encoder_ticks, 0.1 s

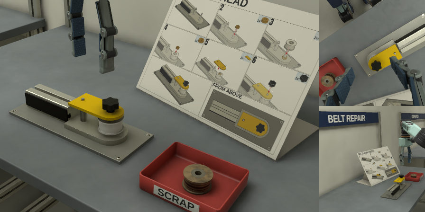R joints 125 -55 71 101 52 99 139, 442 -45 207, 1 0 -100, 23 97 0, 80. Torso joints 285. Camera -69 -547 504, 72 49 -49, 58 -81 5
3467,1418,2857,3200,2642,3169,3626,80,285

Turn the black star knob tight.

done
